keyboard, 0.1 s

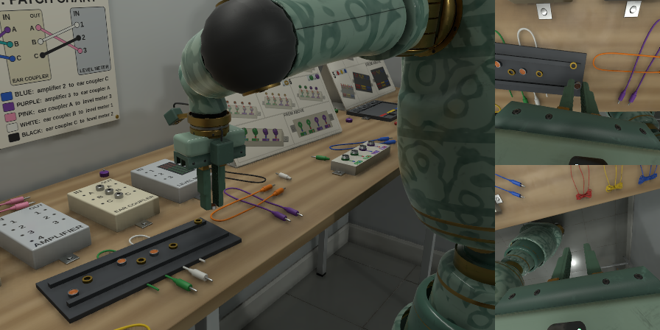R 605 212 1282, -2 100 0, 62 1 78, 25. L -62 342 748, 0 100 -1, 80 0 60, 14. Base. Camera 405, 0 35 94, 100 0 0

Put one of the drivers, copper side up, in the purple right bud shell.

L> d6 r7 w19 q1 x1
